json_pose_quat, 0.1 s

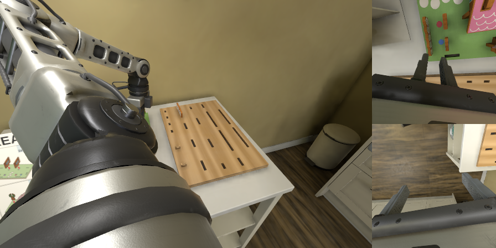R 401 46 347, 0 0 -100, 0 100 0, 110. L 135 599 121, -16 -11 -98, 51 84 -17, 24. Base. Head 64 39. Camera 77 77 519, 34 70 -63, 90 -44 0
{"right": {"position": [0.401, 0.046, 0.347], "rotation": [0.000, 0.000, 1.000, 0.001], "gripper": 0.110}, "left": {"position": [0.135, 0.599, 0.121], "rotation": [0.064, -0.269, -0.958, 0.073], "gripper": 0.024}, "base": [0.000, 0.000, 0.000], "head": [1.118, 0.679]}

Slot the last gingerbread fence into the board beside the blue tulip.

{"left": {"position": [0.158, 0.605, 0.091], "rotation": [0.045, -0.342, -0.935, 0.081]}}
